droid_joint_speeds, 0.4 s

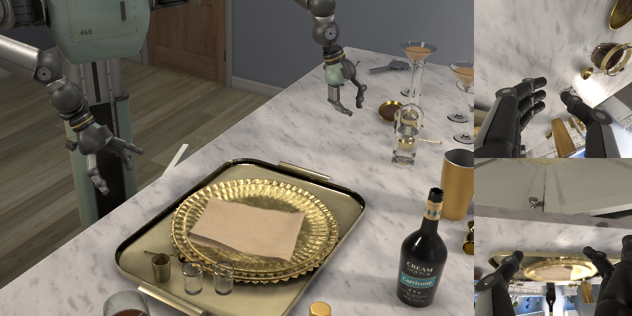R joints 107 44 -123 116 -40 -11 25, 562 -119 85, 36 33 -87, -67 74 0, 98, tips 0 -59 145, 23 102 129, 0 57 147, -23 102 129. L joints 111 71 -115 84 -71 -13 -1, 584 599 137, 31 27 -91, 17 93 34, 23, tips 0 21 145, 23 -19 147, 0 -19 147, -23 -20 147. Torso joints 811. Camera 1801 -417 861, -77 40 -50, 46 89 0

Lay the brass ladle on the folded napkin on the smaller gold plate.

[0.00, 0.01, 0.00, 0.00, 0.00, 0.00, -0.01, 0.22, 0.000, 0.000, 0.000, 0.000, 0.000, 0.000, 0.000, 0.000, 0.000, 0.000, 0.000, 0.000, -0.04, -0.02, -0.04, -0.15, 0.08, -0.02, -0.37, 0.81, 0.000, 0.000, 0.000, 0.000, -0.003, 0.001, 0.000, -0.003, 0.001, 0.000, 0.000, 0.000, 0.000]
